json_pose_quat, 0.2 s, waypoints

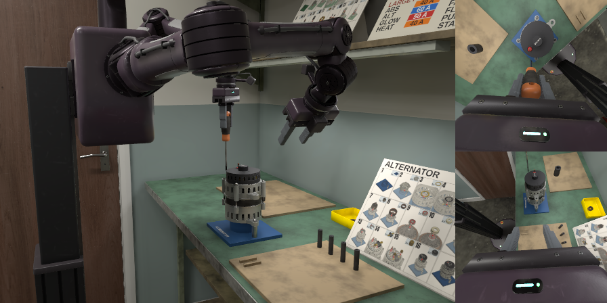R 427 -276 366, 1 71 -71, 100 -1 0, 50. L 429 129 364, 0 0 -100, -78 -63 0, 31. Base. Camera -93 -1051 494, 40 90 -17, 91 -41 0
{"right": {"position": [0.427, -0.276, 0.366], "rotation": [0.269, -0.655, -0.651, -0.272], "gripper": 0.050}, "left": {"position": [0.429, 0.129, 0.364], "rotation": [0.000, 0.903, -0.430, 0.000], "gripper": 0.031}, "base": [0.000, 0.000, 0.000]}

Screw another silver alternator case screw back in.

{"right": {"rotation": [0.268, -0.656, -0.651, -0.270]}, "left": {"position": [0.454, 0.140, 0.368], "rotation": [-0.002, 0.978, -0.208, 0.001], "gripper": 0.023}, "base": [0.000, 0.001, 0.000]}
